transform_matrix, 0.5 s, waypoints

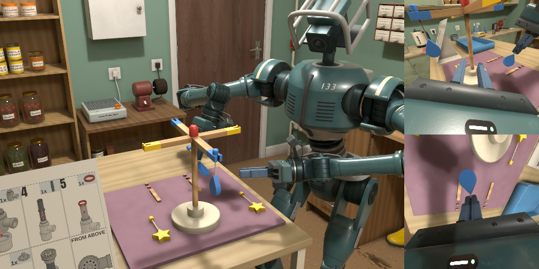R 471 -173 131, 40 -5 -92, 91 14 39, 2. L 498 42 159, 71 -70 -5, -68 -66 -32, 26. Base. Camera 1216 650 639, -63 -68 -36, -73 69 -1
right matrix: -0.106 0.912 0.396 0.471 0.989 0.138 -0.053 -0.173 -0.103 0.386 -0.917 0.131; gripper: 0.002
left matrix: -0.190 -0.676 0.712 0.498 -0.266 -0.663 -0.700 0.042 0.945 -0.322 -0.054 0.159; gripper: 0.026
base: 0.000 0.000 0.000

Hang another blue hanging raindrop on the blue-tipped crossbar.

right matrix: -0.313 0.707 0.635 0.499 0.783 0.570 -0.250 -0.195 -0.538 0.419 -0.731 0.160; gripper: 0.000
left matrix: -0.161 -0.916 0.367 0.460 -0.578 -0.214 -0.788 0.020 0.800 -0.339 -0.495 0.111
